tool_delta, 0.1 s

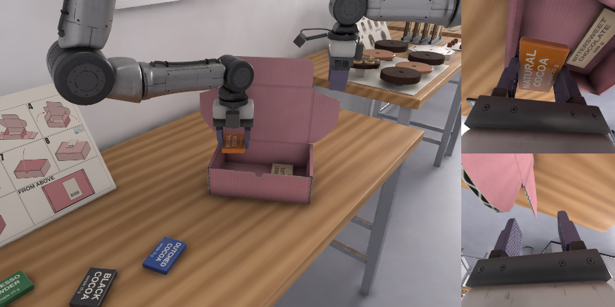R 260 295 874, 0 100 -2, 19 2 98, 56. L 2 424 809, 0 100 0, 100 0 -5, 54. Base. Camera 1351, -1 49 87, 100 1 0

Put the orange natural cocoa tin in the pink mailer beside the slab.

R500500500500500500500 L516524509500500514474 B500500500
